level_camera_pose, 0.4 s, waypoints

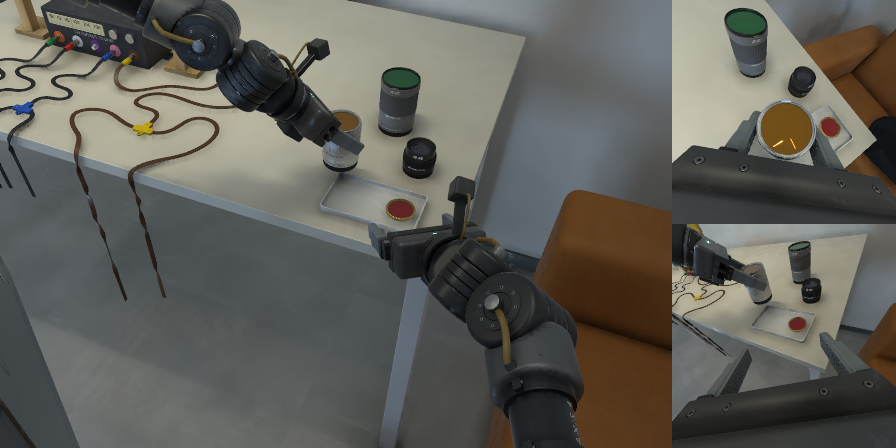R 121 588 583, -18 47 86, 98 0 21, 96. L 30 587 791, 64 69 34, 47 0 -88, 62. Camera 686, 2 71 71, 100 -3 0
R530647396482547586598500521096 L508647448564569534547500412062

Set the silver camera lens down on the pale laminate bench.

R531644391483563575598500521099 L497653464558569543560500420054
